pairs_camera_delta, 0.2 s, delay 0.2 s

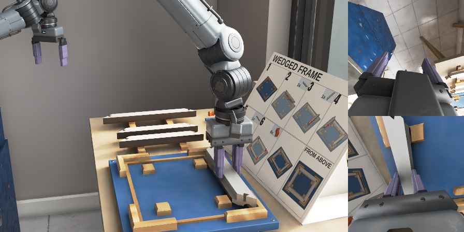R 124 125 1077, 1 94 34, -98 8 -19, 31. L -437 -194 1663, 1 94 34, 94 11 -33, 94. Base. Camera 1317, -1 -94 -34

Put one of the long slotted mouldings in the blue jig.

R: position x=+0 y=+8 z=+3 rotation rx=+0.0 ry=+0.0 rz=+0.1 grip=-31 | L: position x=+0 y=+0 z=+0 | base forward=+0 left=+0 turn_left=+0.0
